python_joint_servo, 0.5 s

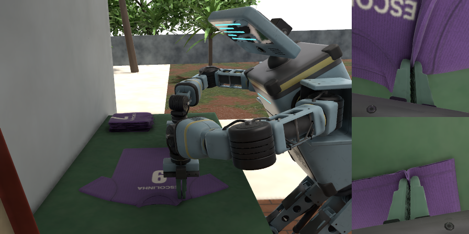R joints 122 47 -105 110 -94 78 -27, 481 -221 14, 0 -1 -100, -100 0 0, 3. L joints 119 45 -100 109 85 -79 -26, 485 206 14, 0 0 -100, -100 1 0, 4. Torso joints 362. Base. Camera 496 1131 539, 0 -96 -27, -100 1 -3
right.servo_j([2.128, 0.812, -1.825, 1.915, -1.632, 1.353, -0.463])
right.gripper.move(0.003)
left.servo_j([2.073, 0.783, -1.754, 1.900, 1.488, -1.383, -0.458])
left.gripper.move(0.004)
torso.move(0.362)
base.move(0.000, 0.000, 0.000)

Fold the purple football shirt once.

right.servo_j([2.158, 0.811, -1.798, 1.892, -1.589, 1.393, -0.493])
right.gripper.move(0.000)
left.servo_j([2.101, 0.782, -1.726, 1.883, 1.528, -1.421, -0.479])
left.gripper.move(0.000)
